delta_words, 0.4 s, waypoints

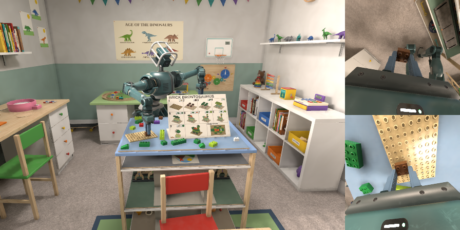R -163 535 1290, 0 100 0, -44 0 90, 30. L 286 454 2051, -1 100 0, -71 -1 -71, 30. Base. Camera 584, 0 31 95, 100 0 0

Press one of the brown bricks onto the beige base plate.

R down 5 near 1 close 30 L down 1 close 30 B500500500
